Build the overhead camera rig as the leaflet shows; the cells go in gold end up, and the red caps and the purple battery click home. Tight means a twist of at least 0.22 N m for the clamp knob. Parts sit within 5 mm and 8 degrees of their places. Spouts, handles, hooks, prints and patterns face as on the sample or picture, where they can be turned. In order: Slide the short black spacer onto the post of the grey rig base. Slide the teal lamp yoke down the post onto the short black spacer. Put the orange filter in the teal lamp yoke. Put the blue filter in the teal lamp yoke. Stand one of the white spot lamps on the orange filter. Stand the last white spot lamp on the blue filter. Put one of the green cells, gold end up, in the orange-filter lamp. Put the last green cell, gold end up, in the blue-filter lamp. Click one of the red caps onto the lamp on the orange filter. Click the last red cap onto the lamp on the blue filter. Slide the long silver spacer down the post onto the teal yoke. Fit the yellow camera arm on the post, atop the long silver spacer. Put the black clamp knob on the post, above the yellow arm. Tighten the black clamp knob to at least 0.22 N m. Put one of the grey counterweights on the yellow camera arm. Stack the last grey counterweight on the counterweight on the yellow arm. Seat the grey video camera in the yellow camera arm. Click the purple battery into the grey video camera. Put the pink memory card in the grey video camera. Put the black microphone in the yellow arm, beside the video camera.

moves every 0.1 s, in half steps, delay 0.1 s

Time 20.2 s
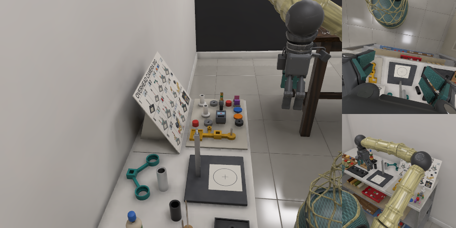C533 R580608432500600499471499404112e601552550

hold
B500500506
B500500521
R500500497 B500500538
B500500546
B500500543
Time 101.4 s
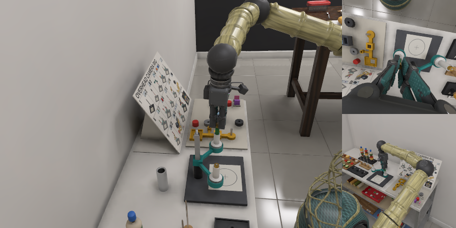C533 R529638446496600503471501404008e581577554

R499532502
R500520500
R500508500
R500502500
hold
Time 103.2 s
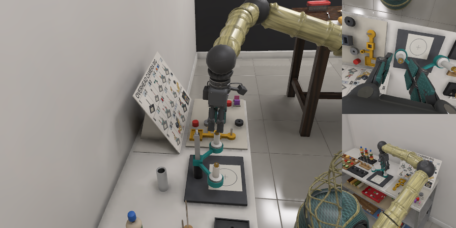C533 R528635450496600503471501404042e583576557

R475514589
R473532602500500497500
R473534602500500497500
R473532602498500499500
R471532604498500499500
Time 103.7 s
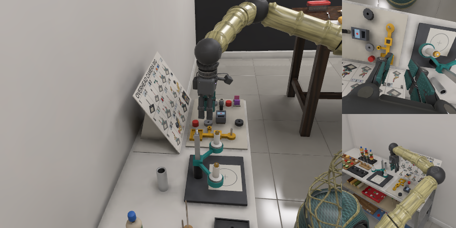C533 R521642476497600501471500404042e588581576

R472534607
R473538602500500497500e523538565
R475548592e521542559
R479562577498500499500e515540544
R484572554
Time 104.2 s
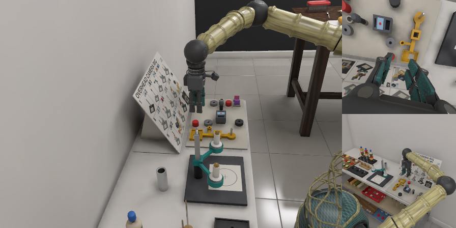C533 R514654502499600499471499404042e594591593

R493572530
R498556513
R499532504500500500500
R500512500
hold
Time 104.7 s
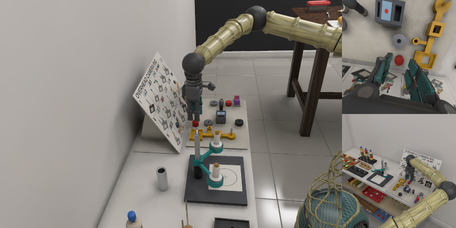C533 R513666506499600499471499404042e594597595

hold
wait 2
R501510498
R501522498
R501534498
R501538498
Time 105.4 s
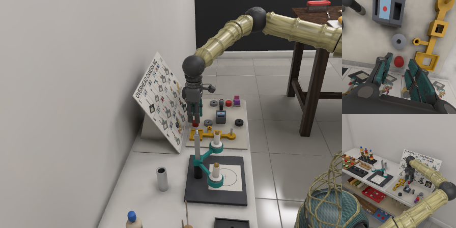C533 R513671506499600499471499404042e594599595

R501530498
R500518500
R500506500
hold
R501498498500500500473
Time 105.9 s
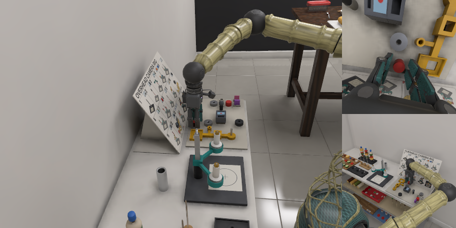C533 R513675506499600499471499404042e593601595

hold
hold
hold
hold
hold
R500486500
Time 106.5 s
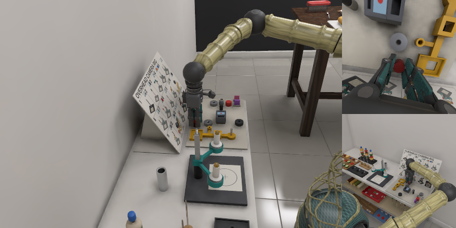C533 R513675506499600499471499404026e593601595

R498468499
R498438499
R501416498
R501398496e506456495
R504396488503500500500e504454488
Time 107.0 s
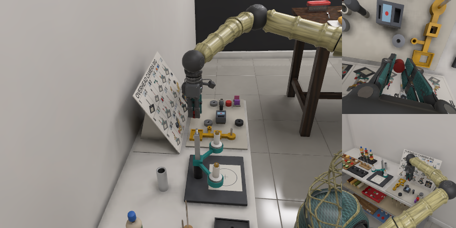C533 R514658506499600499471499404026e595593595

R510404467e498454476
R518420440502500501500
R524444418
R529466406
R529482399
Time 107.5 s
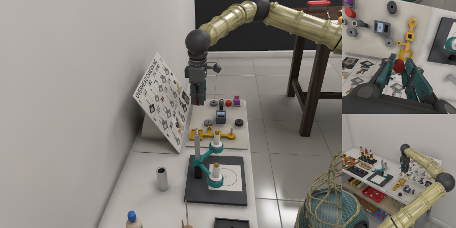C533 R518639489498600500471500404026e592582585

R529486396502500501500
R527488395
R524486395
R521486396499500502500
R517488395
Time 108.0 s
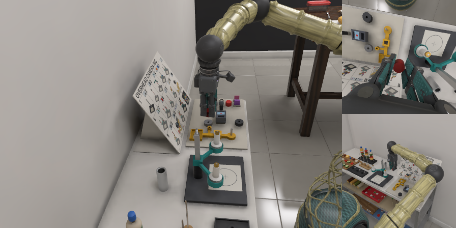C533 R525635461498600501471501404026e585577565

R513488394
R508486393500502503500e478496410
R504486392e482496408
R501488393
R495488394
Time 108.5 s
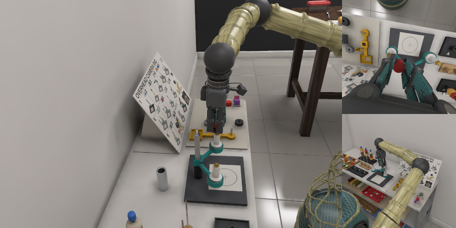C533 R527632433497600502470501404026e580575540

R491488396
R489490402500500503500
R488498410
R491518436
R493540462
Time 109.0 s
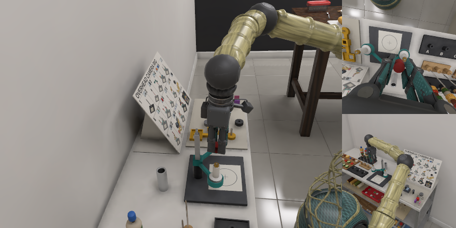C533 R524632408496600503470501405026e578576515

R497538488
R500524497
R501510498
hold
R499500502
